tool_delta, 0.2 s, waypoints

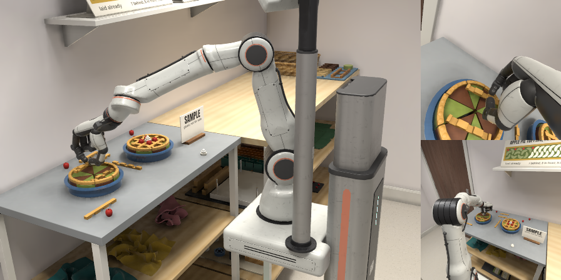R -427 639 1501, -14 99 6, -85 -15 50, 0, tips 24 52 154, 26 79 156, 9 64 89, -14 61 80, -31 59 72. Base. Camera 1564, -1 35 94, 100 4 0

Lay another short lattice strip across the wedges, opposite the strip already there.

R499499506500503502500t501507497i501493497m500499500r500500500l501499501 B500500500
